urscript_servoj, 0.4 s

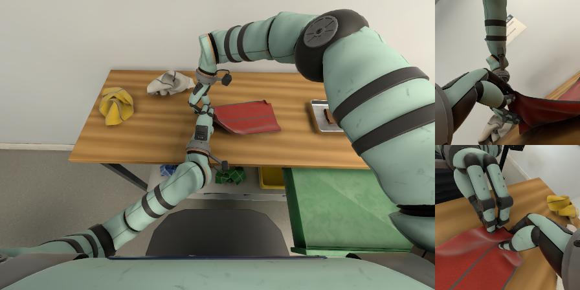R joints 107 12 -120 51 -43 75 90, 491 39 893, -14 -32 -94, -31 91 -27, 0, tips 12 31 106, 16 42 105, 5 41 106. L joints 13 15 -49 118 96 59 -121, 456 20 937, 86 -16 -49, -50 1 -87, 0, tips 13 -36 102, 17 -48 105, 3 -47 104. Torso joints 249. Base. Head 0 55. Camera 125 1 1356, 47 0 -88, 0 -100 0
servoj([1.8647, 0.2126, -2.0920, 0.8911, -0.7441, 1.3020, 1.5731]) # right
rq_move(255) # right
set_thumb([0.012, 0.031, 0.106]) # right
set_index([0.016, 0.042, 0.105]) # right
set_middle([0.005, 0.041, 0.106]) # right
servoj([0.2338, 0.2638, -0.8552, 2.0551, 1.6760, 1.0273, -2.1121]) # left
rq_move(255) # left
set_thumb([0.013, -0.036, 0.102]) # left
set_index([0.017, -0.048, 0.105]) # left
set_middle([0.003, -0.047, 0.104]) # left
set_torso([0.249])
set_base([0.000, 0.000, 0.0000])
set_head([-0.0016, 0.9590])

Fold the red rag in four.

servoj([1.8762, 0.2555, -2.0782, 0.9599, -0.7277, 1.2299, 1.6163]) # right
set_thumb([0.015, 0.054, 0.097]) # right
set_index([0.017, 0.029, 0.100]) # right
set_middle([0.004, 0.033, 0.102]) # right
servoj([0.2215, 0.2665, -0.8622, 2.0585, 1.6601, 1.0265, -2.1023]) # left
set_thumb([0.014, -0.043, 0.100]) # left
set_index([0.017, -0.042, 0.102]) # left
set_middle([0.004, -0.045, 0.103]) # left
